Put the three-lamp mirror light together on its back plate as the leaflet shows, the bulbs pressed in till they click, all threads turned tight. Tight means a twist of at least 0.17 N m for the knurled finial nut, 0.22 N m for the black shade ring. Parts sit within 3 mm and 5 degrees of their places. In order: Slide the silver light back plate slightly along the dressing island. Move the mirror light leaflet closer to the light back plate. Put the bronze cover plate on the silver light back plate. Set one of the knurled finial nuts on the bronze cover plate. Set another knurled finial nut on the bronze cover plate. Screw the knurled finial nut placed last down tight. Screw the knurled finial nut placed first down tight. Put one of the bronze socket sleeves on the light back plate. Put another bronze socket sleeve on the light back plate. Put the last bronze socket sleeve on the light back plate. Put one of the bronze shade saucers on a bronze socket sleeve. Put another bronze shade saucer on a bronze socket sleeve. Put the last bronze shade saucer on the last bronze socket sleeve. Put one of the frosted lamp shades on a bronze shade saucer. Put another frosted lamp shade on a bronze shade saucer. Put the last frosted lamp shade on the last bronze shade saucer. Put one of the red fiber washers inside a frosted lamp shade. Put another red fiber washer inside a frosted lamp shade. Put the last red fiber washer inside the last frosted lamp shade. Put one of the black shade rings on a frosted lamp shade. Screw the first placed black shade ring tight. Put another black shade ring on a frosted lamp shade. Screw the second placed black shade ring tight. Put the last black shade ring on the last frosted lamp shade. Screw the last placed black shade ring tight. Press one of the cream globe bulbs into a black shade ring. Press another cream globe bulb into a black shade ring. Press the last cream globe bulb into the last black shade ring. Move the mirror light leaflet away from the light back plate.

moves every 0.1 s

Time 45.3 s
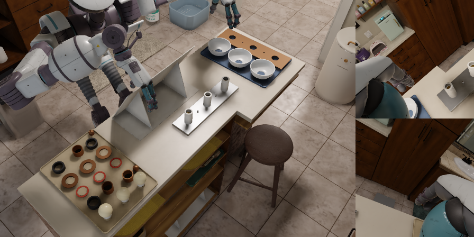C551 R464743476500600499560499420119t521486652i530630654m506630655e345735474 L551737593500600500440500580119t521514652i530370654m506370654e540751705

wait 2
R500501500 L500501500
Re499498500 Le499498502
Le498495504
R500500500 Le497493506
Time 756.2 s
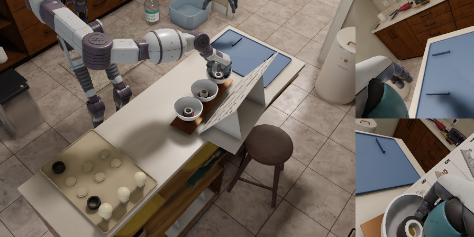C551 R550792557499600500599501489028t519524653i522591654m509555579e421719510 L555767657500600500401500515119t522522648i530362649m506362650e483718768

R501499504499549499500e515547522
R501500503499554500500
R502499503498556500500
R502499504498557501500e540503549
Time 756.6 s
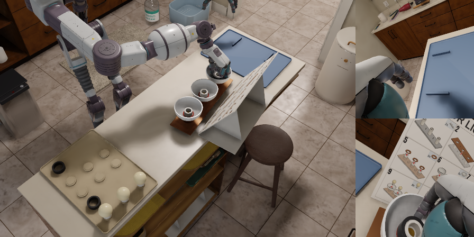C551 R549792557500600502566501425028t519524653i522590654m509555579e429733521 L555767657500600500401500515119t522522648i530362649m506362650e483718768

R503499503498558501500t502505500i500495500e542497554
R503499502498558501500t501500500i500501500
R503499502497545501500t501500500
R502499502497524501500t502500500
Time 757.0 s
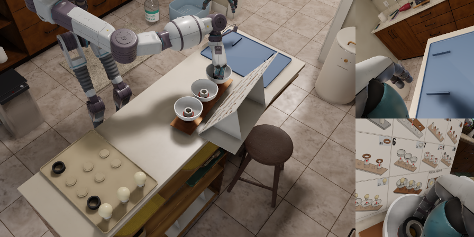C551 R550792557501600502497502400031t518523653i522593655m509555579e443734541 L555767657500600500401500515119t522522648i530362649m506362650e483718768

R501500501498496501500t501499500i500500499e500494499
R499500500499468500500
R498500499500450500500t500496500i500501500e470489450
R498500499500444500500t500496500
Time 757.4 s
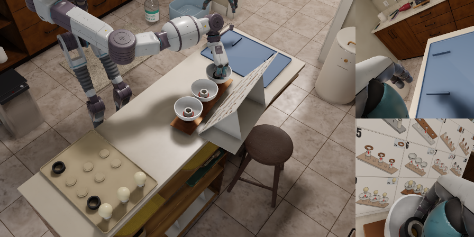C551 R550792557499600499530500405031t520522653i522594654m509555579e438731532 L555767657500600500401500515119t522522648i530362649m506362650e483718768

R499499500501443499500e462492449
R500500501502443499500m500499504
R500500500502445499500t500498500e465497462
R500500500502448499500e473481470
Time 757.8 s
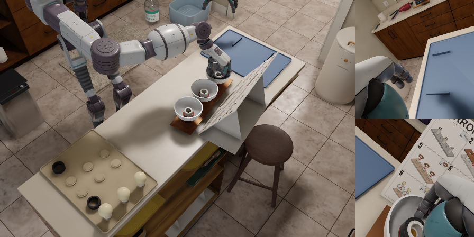C551 R550792558499600498589500455033t520521653i521594654m509554582e424728515 L555767657500600500401500515119t522522648i530362649m506362650e483718768

R499500499502452499500t500497500e483462479
R500499499503460499500e490466487
R501499499503466499500i500501500m500500501e494482493
R501501499503469499500t500499500m500500503
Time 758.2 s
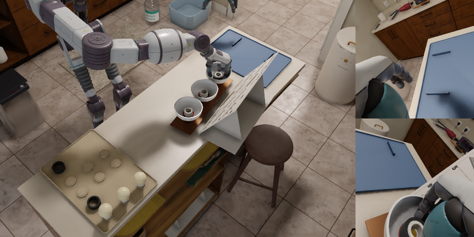C551 R549792558500600498599501514034t520520653i521594654m509554583e420716510 L555767657500600500401500515119t522522648i530362649m506362650e483718768

R501500498502470499500m500500503
R500500499502470500500t501501500m500500505
R501500499501469500500m500500503e507525510
R501500500501468500500
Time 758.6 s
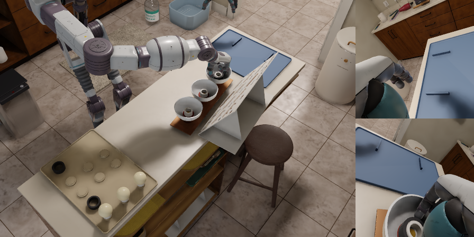C551 R549792557500600499584500554034t521520653i521595654m509554588e421725511 L555767657500600500401500515119t522522648i530362649m506362650e483718768

R501500501501465500500m500500502
R500501501500462501500i500501500m500500503
R501500500500461501500t500502500i500499500m500500505e533507538
R501499500500462501500t500505500i500496500
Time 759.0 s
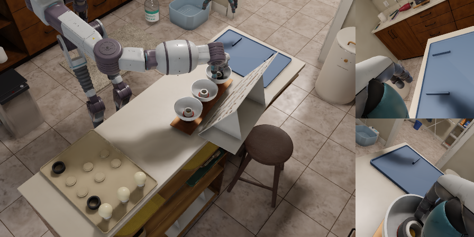C551 R550792557501600500545500589034t521520653i521595654m509554591e430732522 L555767657500600500401500515119t522522648i530362649m506362650e483718768

R501500501500463501500
R501500501499466501500t500504500i500496500
R500500502499487502500t500501500i500499500
R500500501499514502500t500504500i500497500m500500498e487499481
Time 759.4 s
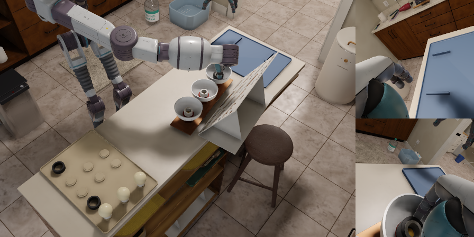C551 R550792558502600501505499600029t522523653i522592654m509554593e442730538 L555767657500600500401500515119t522522648i530362649m506362650e483718768

R498500499499531501500t501509499i501494499m500499496
R497499499500537500500t502510499i501493499e463497449
R498500500501540500500t502511499i501491499m500500496
R498499501501541500500m500500496e467485460
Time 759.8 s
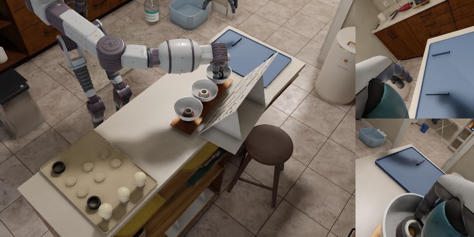C551 R550792557500600499552501585027t519525653i522591654m509553589e430729520 L555767657500600500401500515119t522522648i530362649m506362650e483718768

R498499502501538499500t503508499m500500496
R498499502501534499500t503509499m500500496
R499500502501532499500t504509499m500500496e488470485
R499500502501531500500
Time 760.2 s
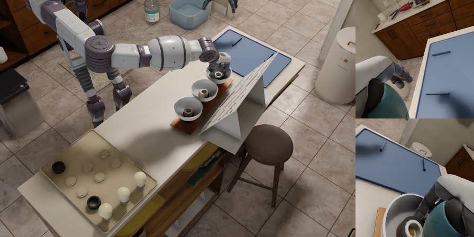C551 R550792557500600499584501554027t518524653i522590655m509554584e421720511 L555767657500600500401500515119t522522648i530362649m506362650e483718768

R499499503500530500500m500500497e497470496
R499500503500530500500e497487497
R499500503500530499500m500501498e498505498
R499500503500532500500e499523500
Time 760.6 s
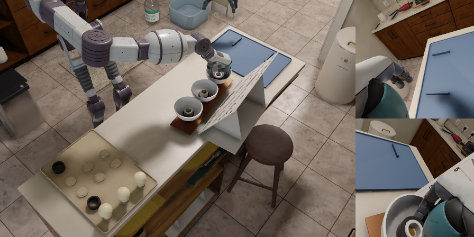C551 R550792557500600500600500510027t519525653i522591655m509554580e420714509 L555767657500600500401500515119t522522648i530362649m506362650e483718768

R500500504499538500500m500502498e504540507
R501500504499544500500e509553516
R501500504499550500500e519543526
R502500503499555500500e530522536
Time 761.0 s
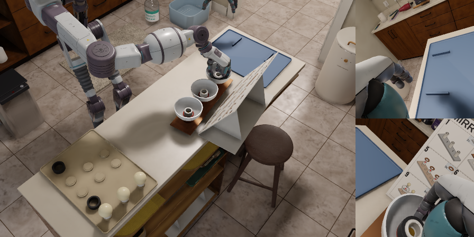C551 R549792557500600501588501452028t519525653i522591655m509556578e423731514 L555767657500600500401500515119t522522648i530362649m506362650e483718768

R502500503498557500500
R502500503498558501500t504507499i501492499e541499550
R503500503498558501500t502504500i501497500e542497557
R503499503498556501500t500501500i500501500e541496560
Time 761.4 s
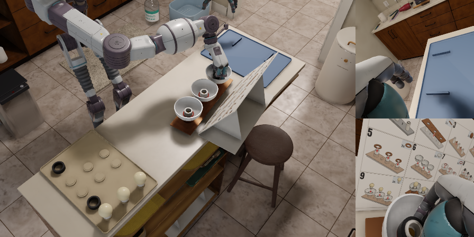C551 R549792557501600502526502403029t519524653i522591655m509556578e438733532 L554767657500600500401500515119t522522648i530362649m506362650e483718768

R503499502498540501500t501500500
Rt501499500i500501500
R500499500498505501500
Rt501497500i500501500
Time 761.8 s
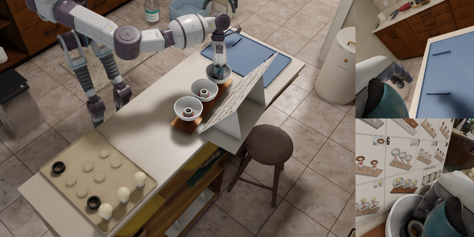C551 R550792557500600501491501400030t518524653i522594655m509556578e445733543 L555767657500600500401500515119t522522648i530362649m506362650e483718768

Rt500495500i499503500
Rt500495500
R501500500500499500500t500495500i500501500e500495498
R501501500500485499500t500495500
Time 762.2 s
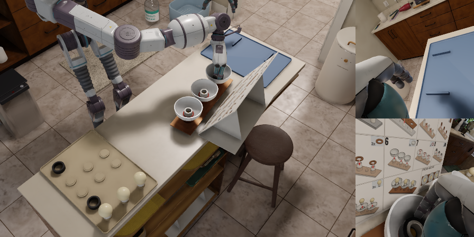C551 R550792557500600500491500400034t519522653i521596655m509556578e445732544 L555767657500600500401500515119t522522648i530362649m506362650e483718768

R500501500500468499500t500494500
R498501500500458500500e474493456
R498501500501455500500
R499501500501454500500e470493458
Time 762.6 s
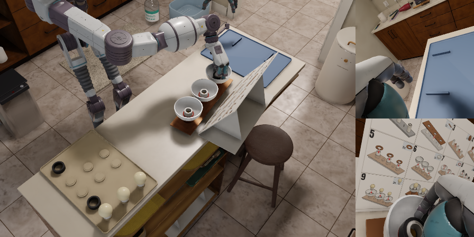C551 R550792557500600499542499409036t520519653i522595655m509556578e436729529 L555767657500600500401500515119t522522648i530362649m506362650e483718768

R500501500501454499500
R499501500501454499500e469496464
R499501500502456499500
R499501499502469499500
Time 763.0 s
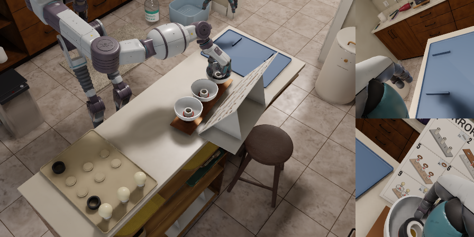C551 R550791558499600498588500452037t520518653i522595655m509556578e425727515 L555767657500600500401500515119t522522648i530362649m506362650e483718768

Rt499498501
R500501500501497499500
Rt501500500i500499499m500498511
Rt502504500i500495500m500498515
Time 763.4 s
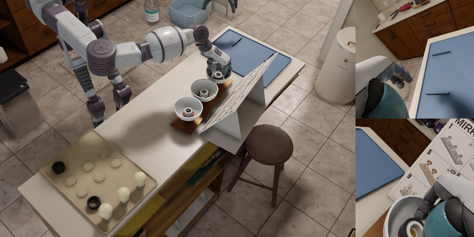C551 R550791558500600499593500463036t519518654i522595655m509555581e422728513 L555767657500600500401500515119t522522648i530362649m506362650e483718768

Rt502508500
Rt502511500i500496500
Rt501505500i500501500
Rt500502499i500496499m500501500
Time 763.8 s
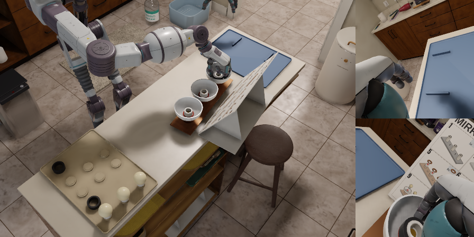C551 R550792558500600500593499463028t521524654i522593655m509554593e422728513 L555767657500600500401500515119t522522648i530362649m506362650e483718768

Rt501509498i502487498m500500497
Rt502518496i503480496m500499496
Rt502521496i503478496m500499496
R500500500500508500500t502522495m500500496
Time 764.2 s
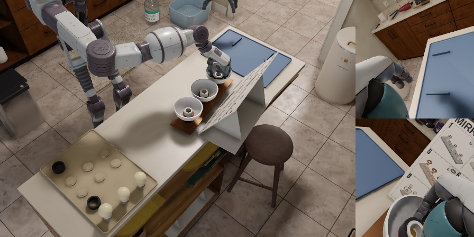C551 R550792557501600500593499463026t521525653i522589655m509553589e422728513 L555767657500600500401500515119t522522648i530362649m506362650e483718768

R500500500500517501500m500500496e510498509
R500500500500523501500i503479495m500500496
R500500500500525500500m500500496
R500500500499525500500e516500518
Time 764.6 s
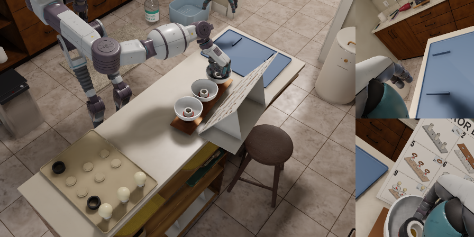C551 R550792558501600500579500439026t519525653i522590655m509554584e426729517 L555767657500600500401500515119t522522648i530362649m506362650e483718768

R500500500499524501500t504521496m500500496
R500500500499517501500
hold
Rt507521496m500501498
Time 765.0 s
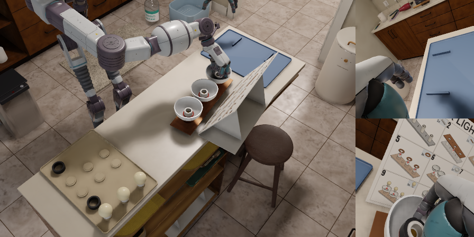C551 R550792558501600500563499422026t518525653i523589655m509554580e431729522 L555767657500600500401500515119t522522648i530362649m506362650e483718768

R499500500500501501500
hold
R499500500500505500500
R499500500500510500500
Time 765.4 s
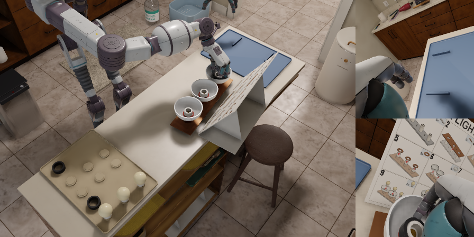C551 R550792557501600499560499420027t519525653i523589655m509555579e431729523 L555767657500600500401500515119t522522648i530362649m506362650e483718768

R499500500500514501500
R500500500500514501500t508522496m500501500e510499512
R500500500500510500500
R499500500500506500500
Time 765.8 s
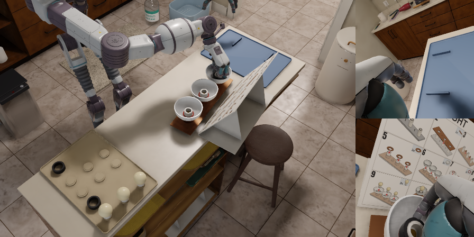C551 R550792557501600500549499413027t518525653i523589655m509555579e434729526 L555767657500600500401500515119t522522648i530362649m506362650e483718768

hold
hold
R499500501500506500500t510522495i501480495
R499500500500512500500
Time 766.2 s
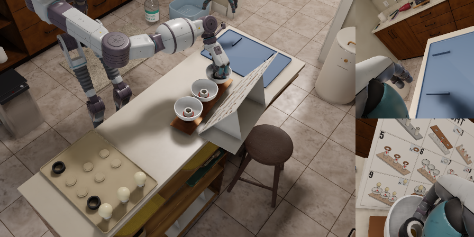C551 R550792557501600500544499410027t518525653i524589655m509556579e435729527 L555767657500600500401500515119t522522648i530362649m506362650e483718768

R499500500500515501500
R500500500500514501500t511522496
R499500501500510501500
R499499501500505500500
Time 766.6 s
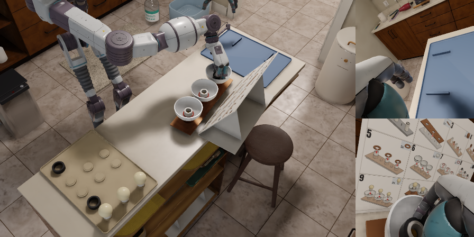C551 R550792557500600500531500405027t517525653i524590655m509556579e438731531 L555767657500600500401500515119t522522648i530362649m506362650e483718768

Rt514522496
hold
R499500500t511517497i500485497
Rt504506499i500495499
Rt500499500i500501500
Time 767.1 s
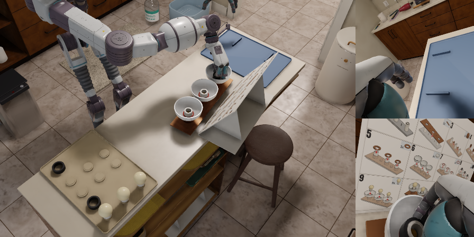C551 R550792557500600499531499405028t516525653i524590655m509556579e438731531 L555767657500600500401500515119t522522648i530362649m506362650e483718768

hold
Rt500499500
Ri499500500
Rt500497500i499502500
Rt502495500i499505500m500499504
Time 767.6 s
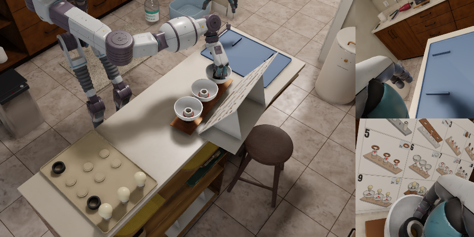C551 R550792557500600500529500404031t516523653i523593655m509556579e438731532 L555767657500600500401500515119t522522648i530362649m506362650e483718768

Rt504496501i499505500m500499508
Ri498503500m500498509
R500500500t504499501m500500508
Rt504499500i498502500m500500506
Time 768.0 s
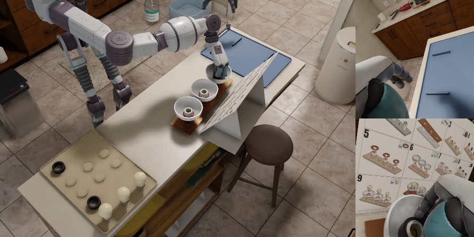C551 R550792557500600500529500404034t519520653i521596655m509554589e438731532 L555767657500600500401500515119t522522648i530362649m506362650e483718768

Rt504498500
Rt504498500
hold
R500501500500497500500
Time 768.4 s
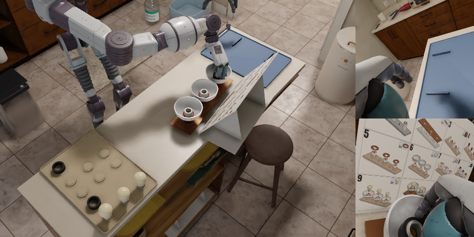C551 R550792557500600500530500404034t523521653i521597655m509554592e438731532 L555767657500600500401500515119t522522648i530362649m506362650e483718768

R501501500500480500500e488494482
R501501500500461500500
R500501499501451500500t499496500i500502500e468493459
R499501499501452500500t498498500
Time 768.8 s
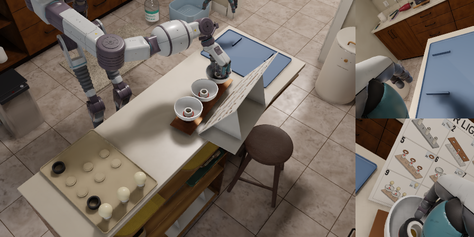C551 R550792557499600499574500432035t524519653i521596655m509554592e431728521 L555767657500600500401500515119t522522648i530362649m506362650e483718768

R499501499501468499500t498500500i500499500
Rt498506500i500495500
R501501501t499509500i501491500
Rt499504500i501495500
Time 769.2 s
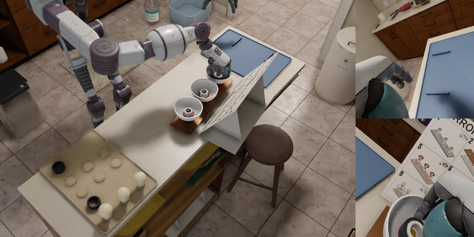C551 R550792557500600499585500448029t521523653i522591655m509554592e425728516 L555767657500600500401500515119t522522648i530362649m506362650e483718768

Rt500499500i500499500
Rt501510498i501491498m500500499
Rt502521496i503480496m500500496
Rt502528493i504473493
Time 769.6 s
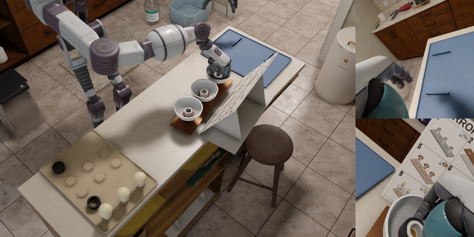C551 R550792557500600500585500448027t521525653i522589654m509554590e425728515 L555767657500600500401500515119t522522648i530362649m506362650e483718768

R501499500500501500500m500500496
R500500500500508500500t502529493i504473493m500500496e505497505
R500500500500516500500m500500496
R501500500500521500500t504528493m500500496
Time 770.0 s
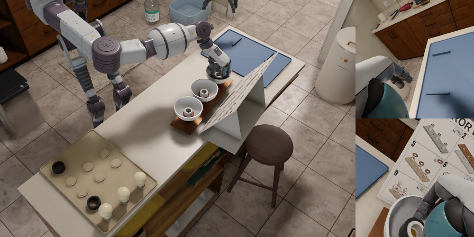C551 R550792558501600500579500439026t518525653i523589654m509554585e427728517 L555767657500600500401500515119t522522648i530362649m506362650e483718768

R500500499500523501500
R500500499499523501500t511528494m500500496e516500518
R499500499499523501500
R499499499499524501500t517529494m500501497
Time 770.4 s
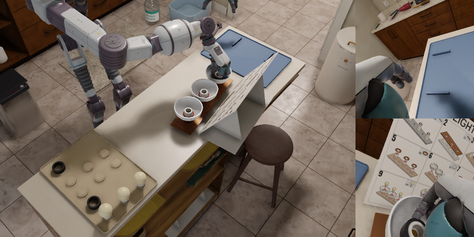C551 R550792558501600500555500416025t511525652i525588655m509554580e432729524 L555767657500600500401500515119t522522648i530362649m506362650e483718768

R498499499500523501500
R498500499500516501500t520529494m500501498
hold
R496500498499504501500
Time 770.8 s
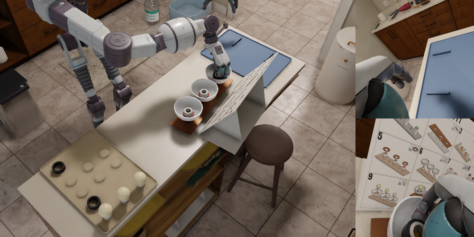C551 R551792558501600500541500409025t516526653i526588655m509555578e436730529 L555767657500600500401500515119t522522648i530362649m506362650e483718768

Rt516528493i500475493
hold
Rt513521496i501481496
Rt504507499i499493499
Rt499500500i499500500
Rt499499500i499500500
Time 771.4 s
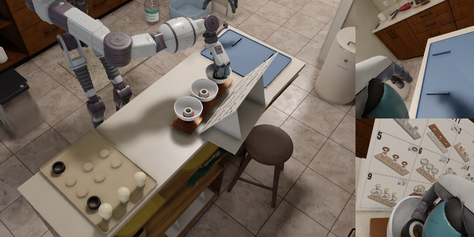C551 R551792558501600500541500409026t517525653i527589655m509555578e436730529 L555767657500600500401500515119t522522648i530362649m506362650e483718768

R497500498i499500500
Rt499500500i500500499
Rt499498499i500502499
Rt500495499i498506499m500499504
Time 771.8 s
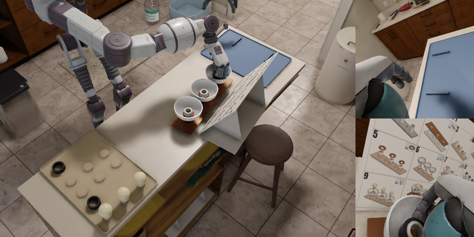C551 R550792557500600500539500408031t517522653i526592655m509555578e436730529 L555767657500600500401500515119t522522648i530362649m506362650e483718768

Rt503495500i497507500m500499507
Rt504498500i497503500m500501509
Rt503500501i497502500m500500508
Rt503501501m499500507
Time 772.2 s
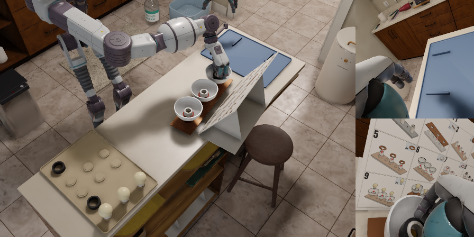C551 R550792557500600500539500408036t520519653i522596654m509555588e436730529 L555767657500600500401500515119t522522648i530362649m506362650e483718768

Ri498501500
Rm500500503
Rt502500500
R500499500m500500501
R500488500t501499500i499501501e500491498
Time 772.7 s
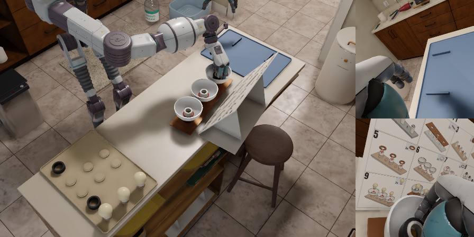C551 R550792557500600500539500408034t522520653i521596654m509554593e436730529 L555767657500600500401500515119t522522648i530362649m506362650e483718768

R500474499e500483496
R495459498t499500500i500499500e497477492
R487455496500499500500t499498500i500500499e492477486
R472462491500496500500t499496500i500503500e479481472
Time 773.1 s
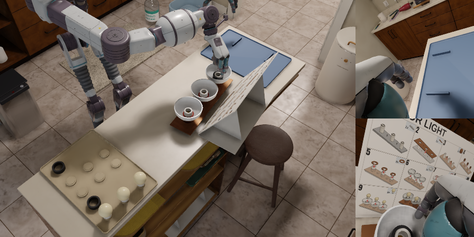C551 R548777557501600500539499408035t522520653i521597655m508554593e435722526 L555767657500600500401500515119t522522648i530362649m506362650e483718768

R457476485500494501500e467490460
R448491480501493501500i500502500e458498455
R446500478501493501500e454502456
R447505476501494501500e452503459
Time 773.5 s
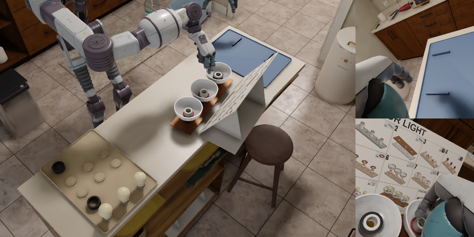C551 R529771550501600499548499412040t521516653i521600655m508554593e419720509 L555767657500600500401500515119t522522648i530362649m506362650e483718768

R449508474501494501500e451504462
R451507471500493501500e447503464
R451506469500492501500e444502467
R451506467501491501500e441502469
